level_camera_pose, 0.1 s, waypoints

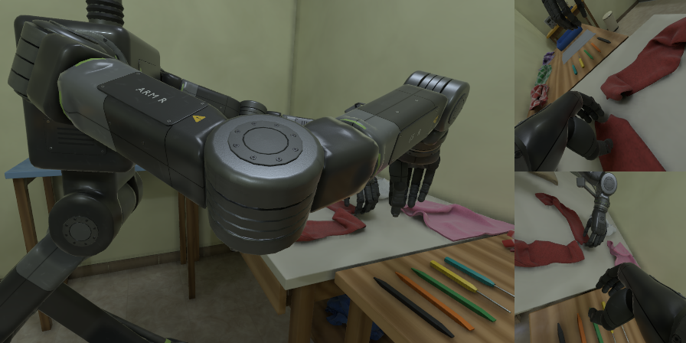R 273 197 520, 0 100 0, 42 0 91, 37, tips 15 21 124, 21 73 125, 4 73 125, -12 73 122, -28 75 109. L 294 314 802, 0 100 0, -29 0 96, 44, tips 15 -17 124, 21 -76 125, 4 -76 125, -12 -77 121, -28 -79 109. Base. Camera 1139, 1 26 96, 100 -4 0
R568549380500600500542500591037t500500500i500500500m500500500r500500500l500500500 L574579451500600500471500596044t500500500i500500500m500500500r500500500l500500500 B500500500

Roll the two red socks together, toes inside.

R568549380500600500541500591036m500499500r500499500 L574575450500600500471500596044l500500501 B501500500
